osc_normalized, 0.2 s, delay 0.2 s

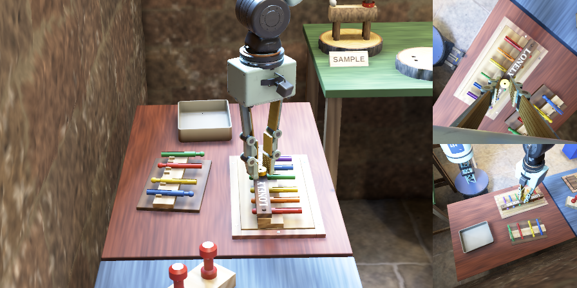R 875 341 79, 0 0 -100, 88 47 0, 26. Camera 957 1704 837, 1 -89 -46, -100 0 -2

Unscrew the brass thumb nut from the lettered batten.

[0.000, 0.000, 0.000, 0.000, 0.000, 0.493, 0.76]
